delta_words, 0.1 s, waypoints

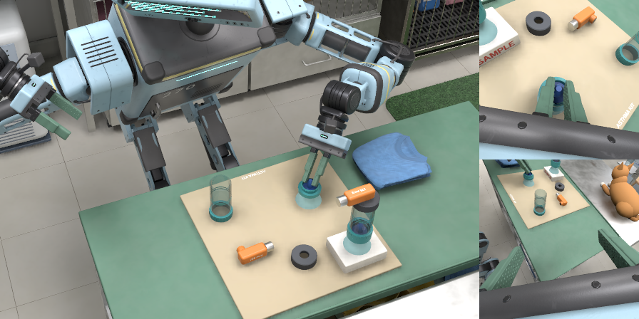R -357 1150 1198, 79 56 -25, -2 -39 -92, 110. L 177 1364 1230, -34 69 -64, -88 1 48, 14. Base. Camera 1446, 0 73 69, 100 -1 0

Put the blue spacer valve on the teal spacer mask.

L down 6 tipleft 1 close 6 B500500500
